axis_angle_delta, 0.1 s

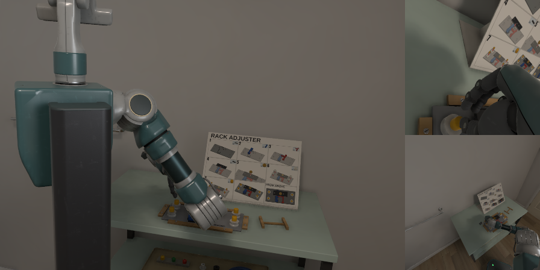R 323 -433 926, 4 -9 -100, 37 -92 9, 9, tips 15 34 124, 24 55 125, 6 61 125, -10 41 66, -21 39 59. Base. Camera -828 109 1478, 85 -47 -23, -47 -88 7

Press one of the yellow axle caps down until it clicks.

position: -0.1 0.0 0.0; rotation: -0.88 -0.31 0.35 0.2; gripper: 0.2; thumb: 0.0 0.4 0.0; index: 0.0 -0.4 0.1; middle: 0.0 -0.5 0.0; ring: 0.0 0.0 0.0; little: 0.0 0.0 0.0
base: 0.0 0.0 0.0
